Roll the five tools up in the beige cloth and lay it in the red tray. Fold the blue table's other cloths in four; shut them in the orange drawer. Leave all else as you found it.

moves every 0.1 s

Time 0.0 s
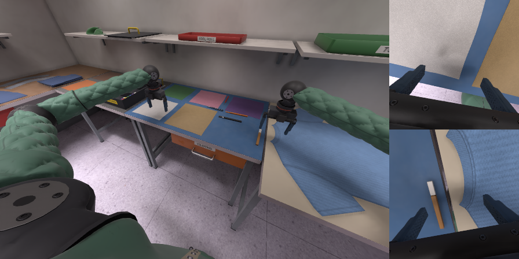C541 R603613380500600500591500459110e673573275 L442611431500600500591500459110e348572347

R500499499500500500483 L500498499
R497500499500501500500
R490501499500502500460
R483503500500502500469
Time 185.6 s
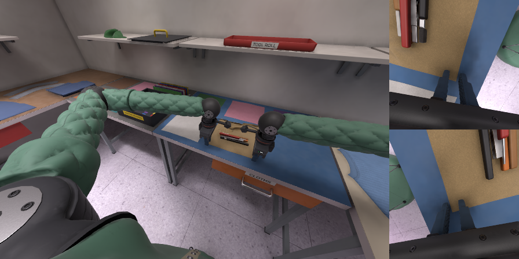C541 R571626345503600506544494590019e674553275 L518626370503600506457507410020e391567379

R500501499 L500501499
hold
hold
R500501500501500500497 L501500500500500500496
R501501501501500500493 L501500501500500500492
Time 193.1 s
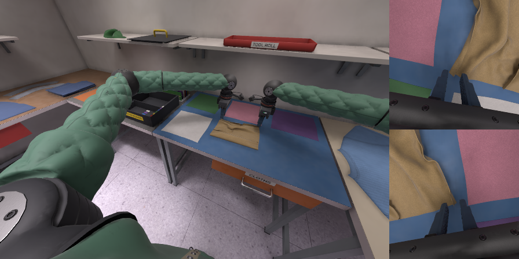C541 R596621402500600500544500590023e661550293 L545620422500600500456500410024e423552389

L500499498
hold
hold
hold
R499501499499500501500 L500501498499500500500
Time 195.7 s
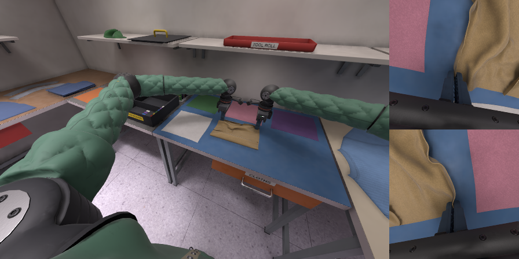C541 R593627400498600496544505590003e660554295 L545626419498600495456495410004e424556389

R499501496 L498501496
hold
L499501497500500501500
hold
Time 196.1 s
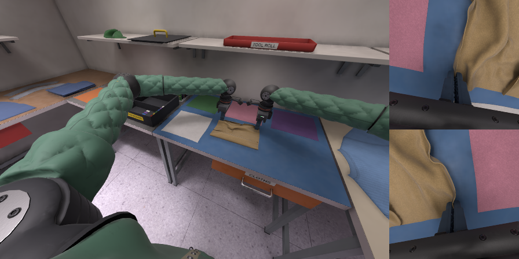C541 R593627399498600496544505590003e660554294 L545626419498600496456495410004e424556389

hold
R501499497500500500500 L500499499500500500500
R503497496 L500497501e506499501
R505495496501500499500e501499499 L500494503501500499500
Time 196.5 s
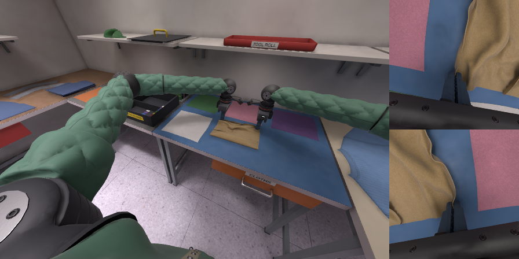C541 R594626398498600496543505590003e661553294 L544625419498600496456496410002e424554389

R506492496502500499500e502497498 L501491504502500499495
R507489496503500499500e503496496 L502488505503500499500
R506490496503500499500 L502490505503500499500
R506491499 L502491505
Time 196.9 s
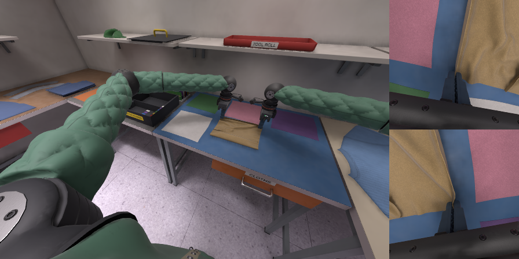C541 R596622397500600500543500590003e663550291 L545622422500600500456500410002e423552389

R505491502 L502491506
R504492504 L503492505
R503493504 L502492505
R502494503 L501493503
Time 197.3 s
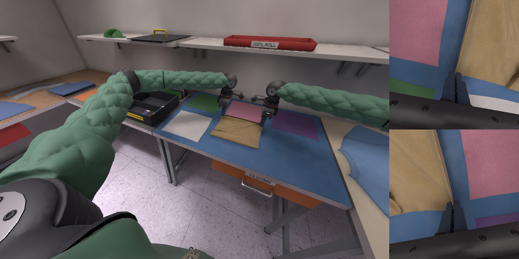C541 R598620399500600499544501590003e663549291 L546619424500600500456500410002e425551389

R502495501 L501495502
R501496500
hold
hold
hold
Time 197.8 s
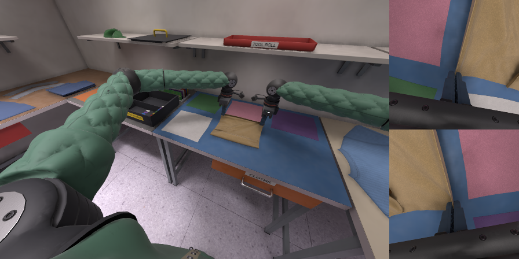C541 R598619400500600500544501590003e663549291 L546618425500600500456500410002e425551389

R499493497501500499500 L498493497501500499500
R497487495502500499500 L496487495502500499500
R494480492503500499500 L494480492503500499500
R492477490503500498500 L493476490503500499500
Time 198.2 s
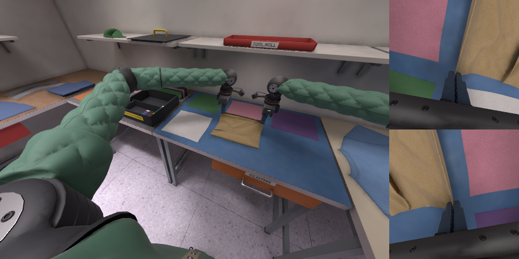C541 R597613398501600503544497590003e664547290 L545613423501600503456503410002e422549389

R492476489503500498500e500489499 L492476489503500499500
R492477488504500498500 L492476488503500498500
R492477486504500499500 L492478486504500498500
R493479484503500499500 L492479484504500499500
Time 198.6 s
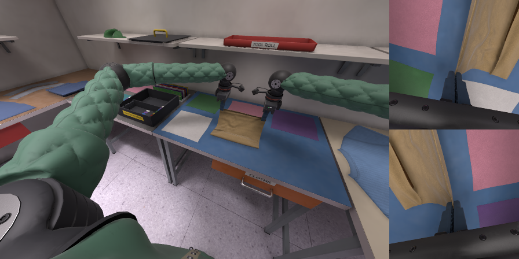C541 R593604393504600508543491590003e666541287 L541604418504600508457509410002e416546388

R493479483503500498500 L492479483503500499500e493493498
R492481482504500498500 L493480482503500498500e491491497
R491483481504500498500 L492482481504500498500e490494497
R491485479504500498500 L490485479504500498500e490499497
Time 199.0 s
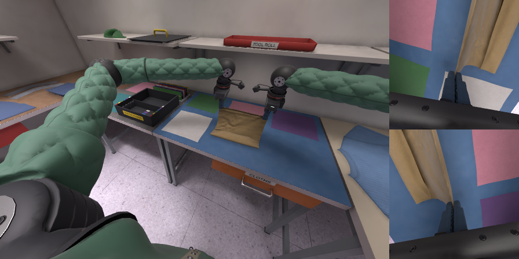C541 R590597385507599513543485589003e668537283 L538597410506599513457515411002e410542386

R490485479504500498500 L490486479504500498500e490498497
R490489478504500498500 L490488478504500498500e488497496
R490491477504500498500 L490491478504500498500
R490494476504500498500 L489494477504500498500
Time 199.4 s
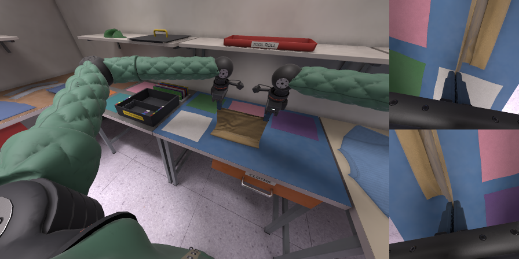C541 R586593376510598520543478588003e671534278 L533592402509598519457521412002e403539384

R489495477504500498500e503497495 L489495477504500498500
R488498476504500498500e502497496 L489497476504500498500
R489500476504500498500 L489500476505500498500
R489503476504500498500 L489502476505500498500
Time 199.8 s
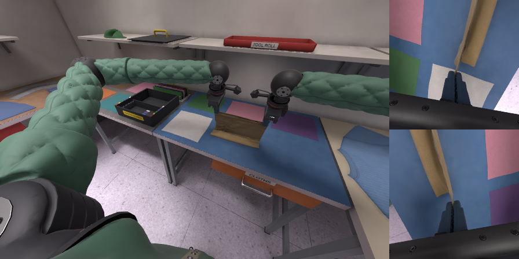C541 R581593367512596526542471586003e673532275 L529593392513596526458529414002e397540381

R490503477505500498500 L490503477505500498500
R490505476505500498500 L490504477505500498500
R490506476504500498500 L490506476505500498500
R490507478504500497500 L490507477504500498500
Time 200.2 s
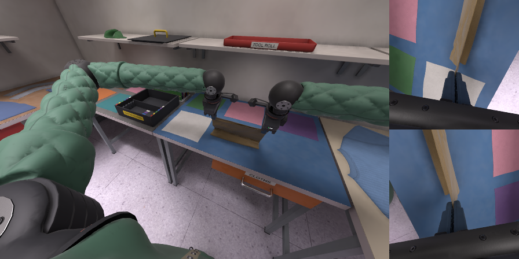C541 R577596358515593532541464584003e674533273 L524595383516593533459536416002e392541380

R490510480505500497500e499504502 L490510479504500498500e492505498
R491513481505500498500 L491513481505500498500
R492516481505500498500 L492516482506500498500
R493517482505500498500 L492517483505500497500
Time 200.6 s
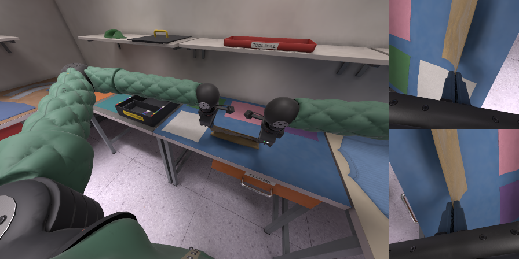C541 R573602350519590539540457581003e674536274 L521601375519590539461543419002e388544378

R493517484505500497500 L492517483505500497500
R493518484505500497500 L493518484505500498500
R494520486505500497500 L495520487505500498500
R495521489506500498500 L496521489505500498500
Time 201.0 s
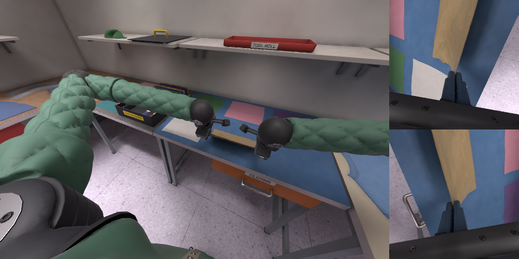C541 R570611345522586545538450578003e674541276 L518610370522586545462550422002e386550377

R496522491505500498500e498516506 L496522491505500498500
R498523492505500497500e497515507 L497523492506500497500e500516500
R499522495504500497500e497516507 L498522496505500498500
R500519498504500498500e499517504 L500519498504500498500
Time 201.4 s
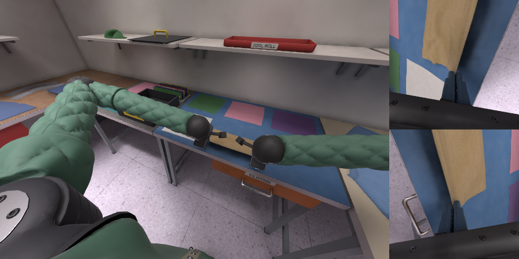C541 R569621342525582551536443574003e673547279 L517620368524582551464557426002e385556377

R501515500e499514502 L501515500
R501511500502500500500e499508501 L501510500502500499500
Re500503500 L500503500
R500500499
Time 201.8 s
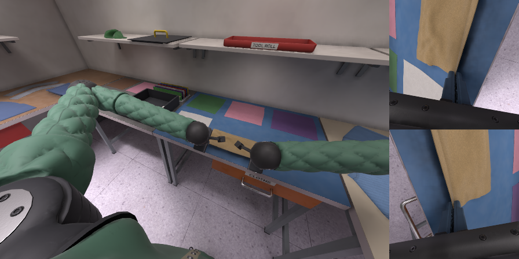C541 R569625343525581553535441573003e672550279 L517624368526581553465559427002e385560377

L500499498
hold
hold
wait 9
R501499499500500499510 L500499499500500500510
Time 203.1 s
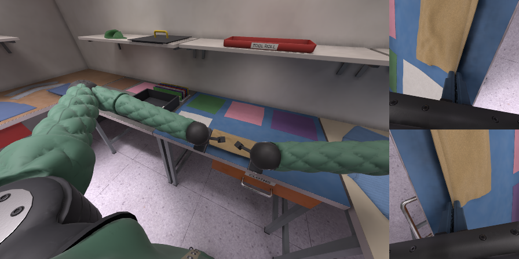C541 R569625343525581553535441573003e672551279 L517624368526581553465559427002e386560377

R501498500500500500507 L501498500500500500507
R501497501500500500512 L501497501500500500512
R501497501 L502496501
R501496501 L501496501
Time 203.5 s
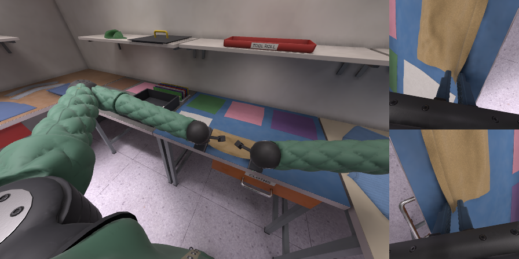C541 R570624343526581553535441573015e672550280 L517624369526581553465559427014e385559377

R500492498 L500494499
R498488495500500500507 L499492496
R495486497498500501500 L498489494
R494486503495500503508 L499487495500500500506
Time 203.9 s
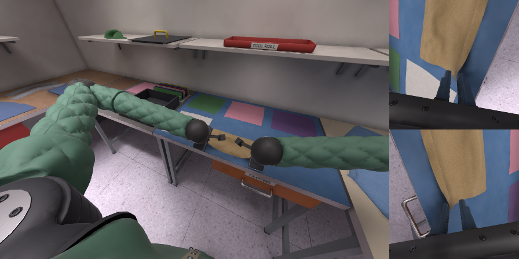C541 R568620343525582551536443574029e672548280 L517620367526581553465559427014e385558377

R495489512492500504500 L501487499
R495491518489500505509 L503488503500500501511
R495492520488500506500 L505489506
R494491520489500506509 L507489508500500500505
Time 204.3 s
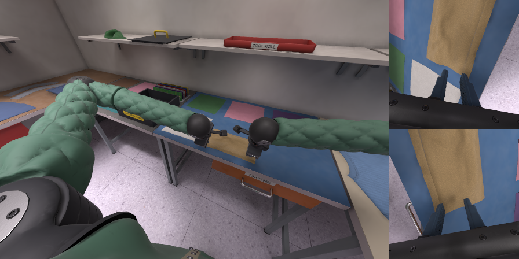C541 R566616351518591537540459582047e670545282 L518616369525581553465558427030e386555377

R494491521489500506500 L507488509
R494492521489500506506 L507488508500500500505
R494494521489500506500e492499512 L507489508
R494496521489500505505 L507489509500500500505
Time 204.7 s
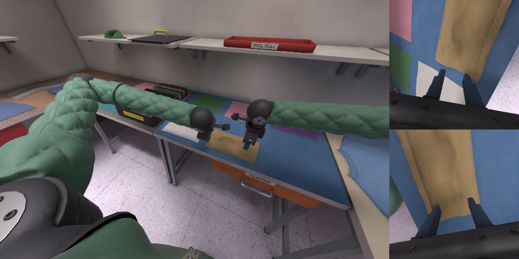C541 R563614360510597522542476587059e667543287 L521612373525581552465558427040e387553378

R495498522490500505500 L507489509
R495499521491500505505 L507488509500500500505
R495500521491500505500 L507488509
R496500521490500505503 L506489508500500500503e504492502
